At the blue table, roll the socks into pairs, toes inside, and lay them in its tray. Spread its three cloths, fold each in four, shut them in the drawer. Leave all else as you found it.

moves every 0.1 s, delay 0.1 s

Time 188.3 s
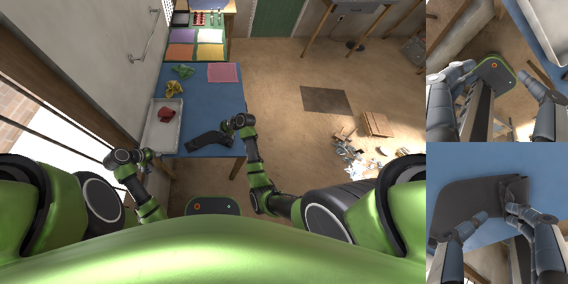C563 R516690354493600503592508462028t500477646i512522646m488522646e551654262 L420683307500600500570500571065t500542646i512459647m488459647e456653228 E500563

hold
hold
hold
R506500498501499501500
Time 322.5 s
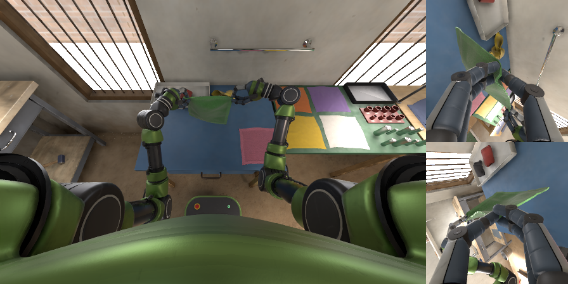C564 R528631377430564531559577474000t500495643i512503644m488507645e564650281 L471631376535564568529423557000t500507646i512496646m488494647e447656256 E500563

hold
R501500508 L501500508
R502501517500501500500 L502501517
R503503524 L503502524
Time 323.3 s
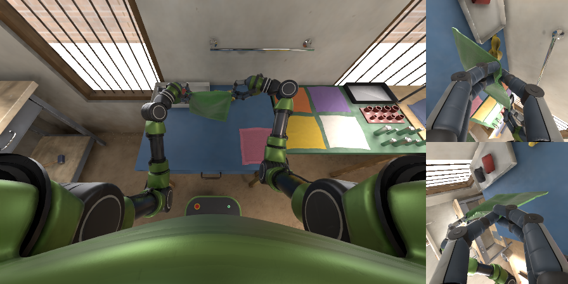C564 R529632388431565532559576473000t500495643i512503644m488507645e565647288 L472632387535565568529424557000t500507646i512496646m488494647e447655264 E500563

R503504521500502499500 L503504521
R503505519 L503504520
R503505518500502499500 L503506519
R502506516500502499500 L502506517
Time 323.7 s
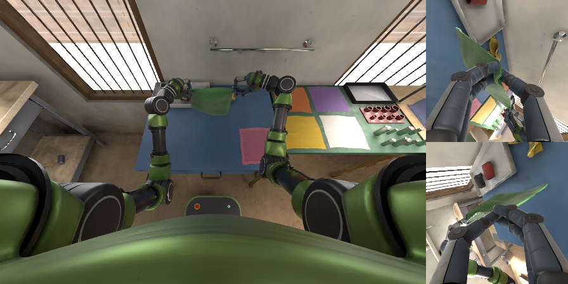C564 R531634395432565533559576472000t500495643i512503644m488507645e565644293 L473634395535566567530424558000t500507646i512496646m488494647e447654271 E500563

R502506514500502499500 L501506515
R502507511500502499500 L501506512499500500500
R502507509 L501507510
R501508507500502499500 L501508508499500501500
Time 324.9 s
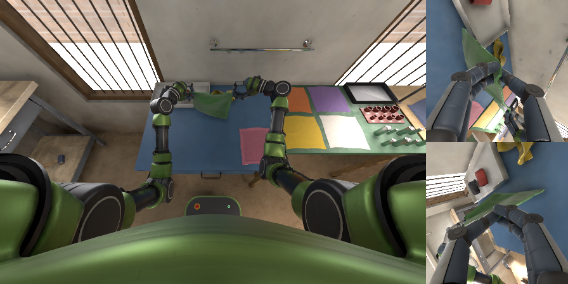C564 R532644397435568535560573468000t500495643i512503644m488507645e565645292 L474644398534568565532427560000t500507646i512496646m488494647e448653272 E500563

R499514473 L500514473498500501500
R499514474 L500514474
R500515476499500499500 L500514476
R500514478 L500515477499500500500
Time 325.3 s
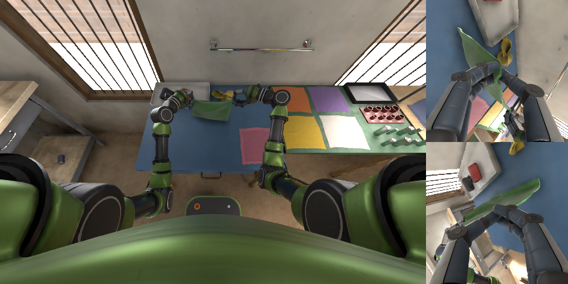C564 R532650389437569534561572467000t500495643i512503644m488507645e564649283 L474649389534569564533428561000t500507646i512496646m488494647e447655263 E500563

R500514478499500498500 L500515478498500501500
R500514478 L500515478
R500515478 L500515478
R500515479499499499500 L500515478499500500500
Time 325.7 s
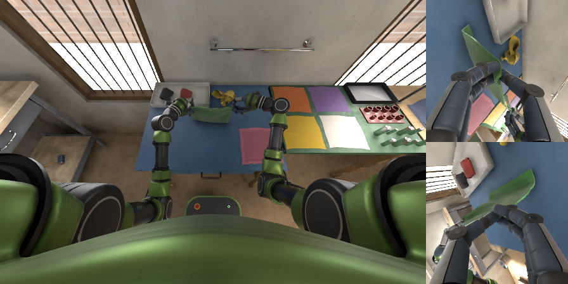C564 R532655381438571534562571467000t500495643i512503644m488507645e563652276 L474654381533571563533429562000t500507646i512496646m488494647e447656255 E500563

R500514480 L500515480
R500510486499500499500 L500510486499500501500
R500505492
hold
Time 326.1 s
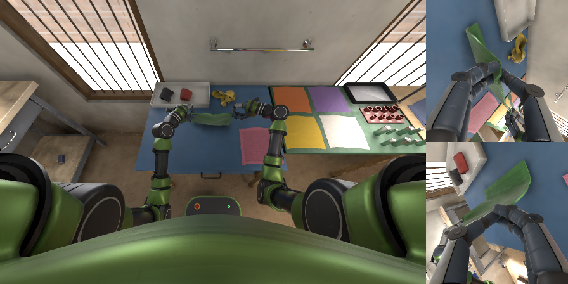C564 R532659375438572533563570466000t500495643i512503644m488507646e562654270 L474659376533571562534430563000t500507646i512496646m488494647e447657248 E500563

hold
hold
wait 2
L499499498
hold
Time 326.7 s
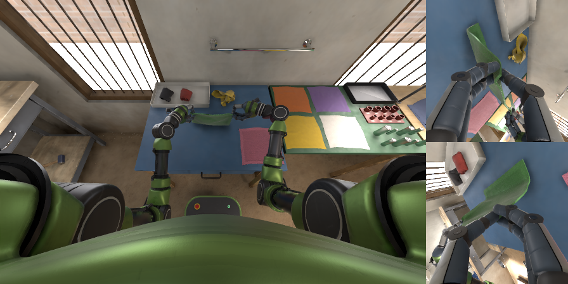C564 R532660375439572533563570466000t500495643i512503644m488507646e562654269 L474659375533572562534430563000t500507646i512496646m488494647e447657247 E500563

hold
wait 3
R499505492500500499500 L500504492
R499510485 L500510485499500500500
R499514479500500499500 L500514479
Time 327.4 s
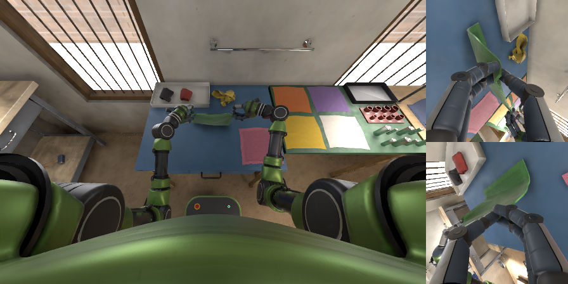C564 R532660375439572533563569466000t500495643i512503644m488507646e562654268 L474660375533572562534430563000t500507646i512496646m488494647e447657246 E500563

R500515478500500499500 L500515478499500501500
R500516478499500499500 L500516478499500501500
R500516479499500498500 L500516479498500501500
R500516479 L500516479
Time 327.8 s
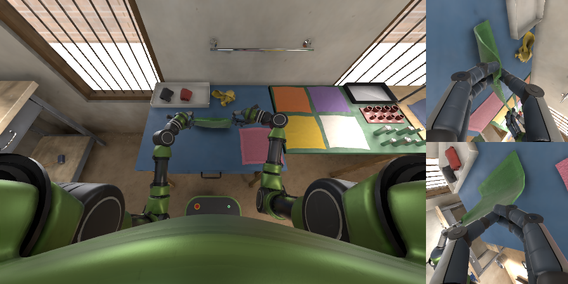C564 R532665368440573533564568466000t500495643i512503644m488507646e560656261 L474665368532573561534431564000t500507646i512496646m488494647e447656239 E500563

R500516479 L500515479
R500515479499500499500 L499515479499500501500
R500515479499500498500 L499516479498500501500
R500515480 L500516480498500501500
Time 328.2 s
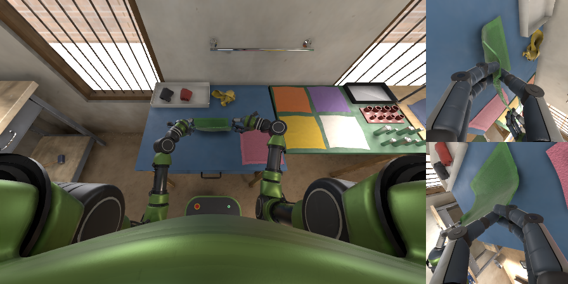C564 R532671361441574532565567465000t500495643i512503644m488507646e559657253 L474671361531574559535433565000t500507646i512496646m488494647e446655231 E500563

R500515480499499498500 L500516480498500501500
R500516480499499498500 L500516480
R500515480499500498500 L500515480498501501500
R499515481499500498500 L500515480
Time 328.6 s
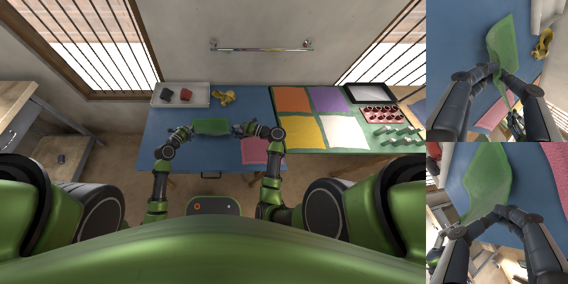C564 R532677354443576531567565464000t500495643i512503644m488507646e557657247 L474676354531576558536435567000t500507646i512496646m488494647e446654224 E500563

R499514481 L500515481498500501500
R500515481499500498500 L500515481
R500515481 L500515481498500501500
R500514482499500498500 L500514481
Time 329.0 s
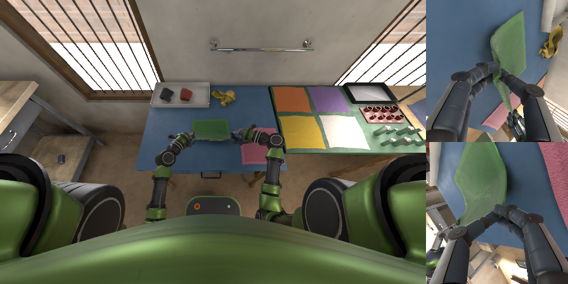C562 R528681348444577530568563464000t500495643i512503644m488507646e552656241 L470681348530577556536437568000t500507646i512496646m488494647e442651218 E500563

R499514482t500507497 L500514482498500501500
R500513482499500498500 L500514482
R500513482 L500513483499500501500
R500513483499500498500i500495498 L500513483499500501500
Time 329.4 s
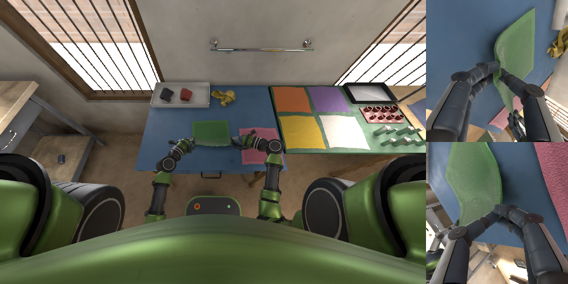C562 R528687342446579529570562463000t500495643i512503644m488507646e551655235 L470686342529579554537438570000t500507646i512496646m488494647e441649213 E500563

R499513483 L500513483498500501500
R500512484499500499500 L500512484
R500512484499500499500 L500512484498500501500
R500511485499500498500 L500512484
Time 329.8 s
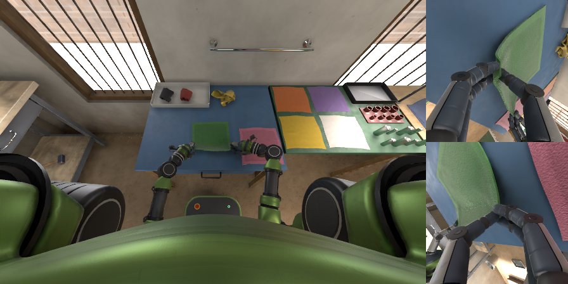C562 R528691336447580528571560462000t500495643i512503644m488507646e549654230 L470691336528580553537440571000t500507646i512496646m488494647e440647208 E500563

R500511486499500498500 L500511485499500501500
R500510486499500498500 L500511486499500501500
R500510486 L500510486498500501500
R500510486499500498500 L500510487
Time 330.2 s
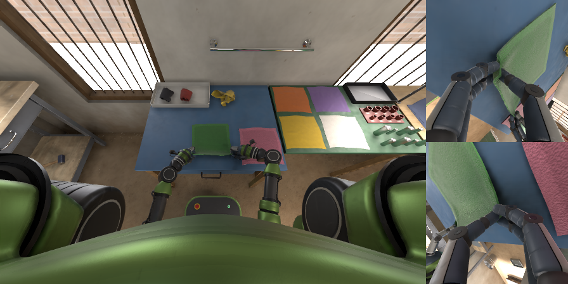C564 R528695327449581527572558462000t500495643i512503644m488507646e549653222 L470695326527581552538441572000t500507646i512496646m488494647e439645200 E500563

R500510487 L500510487
R500509488 L500509488499500501500
R499508489499500499500 L500508489
R499505493 L500505493
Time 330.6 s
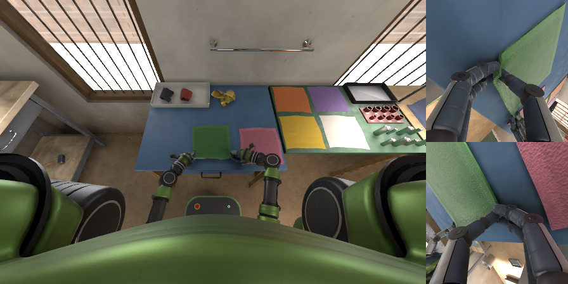C564 R528698322450582527573557461000t500495643i512503644m488507646e548652218 L470698322526582551538443573000t500507646i512496646m488494647e438643198 E500563

L500503496499500500500
R500501499
hold
hold
